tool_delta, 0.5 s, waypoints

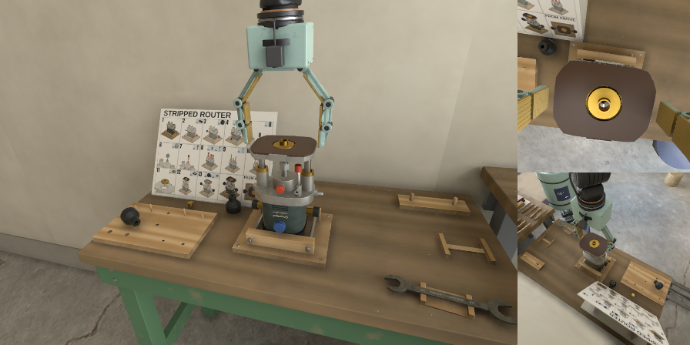R 43 246 642, 1 100 0, 96 -1 -29, 158. Base. Camera 1276, -3 45 89, 100 6 0

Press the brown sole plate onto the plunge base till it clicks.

R499501478501500500460 B500500500
